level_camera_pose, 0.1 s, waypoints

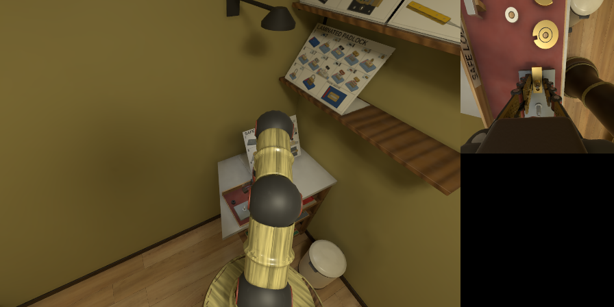R 148 1030 625, 0 100 0, 45 0 -90, 27. Base. Camera 1084, 0 71 70, 100 0 0
R537758406500600500545500410027 B500500500

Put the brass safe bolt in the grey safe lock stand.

R537757406500600500545500411033 B500500501
